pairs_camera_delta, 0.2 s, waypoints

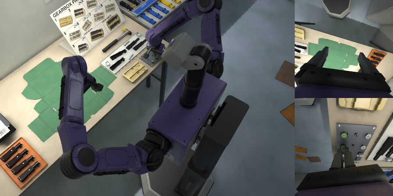R 59 -262 1570, 12 28 95, -90 -38 23, 11. L -258 -4 1104, 0 50 86, -57 71 -41, 94. Base. Camera 1260, 0 -50 -86

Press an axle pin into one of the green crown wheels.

R: position x=-8 y=-6 z=-11 rotation rx=-2.4 ry=-6.0 rz=-8.7 | L: position x=+0 y=+0 z=+0 | base forward=+0 left=+0 turn_left=+0.0
